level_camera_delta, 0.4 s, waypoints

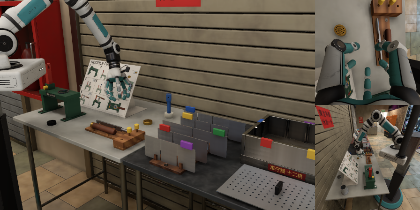R -206 468 1555, 15 89 -43, -98 20 7, 69, tips 0 -44 146, 40 -13 146, 24 34 146, -24 34 147, -40 -13 146. Base. Camera 615, -1 31 95, 100 2 0

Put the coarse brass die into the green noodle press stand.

R582544493535568498501t500500500i500500500m500502500r500500500l498500500 B500500500
